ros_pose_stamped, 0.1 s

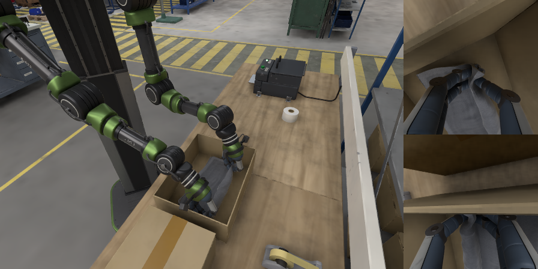R 631 249 891, 31 9 -95, -70 -66 -29, 1, tips 0 -9 145, 12 10 146, -12 9 146. L 470 426 892, -7 7 -99, 96 27 -5, 2, tips 0 13 145, 12 -6 147, -12 -5 146. Camera 975 139 1573, -72 23 -66, 35 94 -5
right_pose: {position: {x: 0.6310, y: 0.2489, z: 0.8909}, orientation: {x: -0.901, y: 0.401, z: -0.126, w: 0.107}}
right_gripper: {position: 0.0011}
right_thumb: {thumb_x: 0.0000, thumb_y: -0.0091, thumb_z: 0.1453}
right_index: {index_x: 0.0115, index_y: 0.0097, index_z: 0.1456}
right_middle: {middle_x: -0.0115, middle_y: 0.0085, middle_z: 0.1460}
left_pose: {position: {x: 0.4703, y: 0.4262, z: 0.8923}, orientation: {x: -0.605, y: -0.794, z: -0.006, w: 0.050}}
left_gripper: {position: 0.0016}
left_thumb: {thumb_x: 0.0000, thumb_y: 0.0134, thumb_z: 0.1446}
left_index: {index_x: 0.0115, index_y: -0.0058, index_z: 0.1468}
left_middle: {middle_x: -0.0115, middle_y: -0.0049, middle_z: 0.1461}

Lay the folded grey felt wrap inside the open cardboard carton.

right_pose: {position: {x: 0.6319, y: 0.2493, z: 0.8914}, orientation: {x: -0.903, y: 0.396, z: -0.129, w: 0.107}}
right_gripper: {position: 0.0000}
right_thumb: {thumb_x: 0.0000, thumb_y: -0.0016, thumb_z: 0.1408}
right_index: {index_x: 0.0115, index_y: 0.0067, index_z: 0.1436}
right_middle: {middle_x: -0.0115, middle_y: 0.0040, middle_z: 0.1435}
left_pose: {position: {x: 0.4702, y: 0.4264, z: 0.8924}, orientation: {x: -0.605, y: -0.795, z: -0.007, w: 0.050}}
left_gripper: {position: 0.0000}
left_thumb: {thumb_x: 0.0000, thumb_y: 0.0059, thumb_z: 0.1411}
left_index: {index_x: 0.0115, index_y: -0.0018, index_z: 0.1433}
left_middle: {middle_x: -0.0115, middle_y: -0.0019, middle_z: 0.1436}
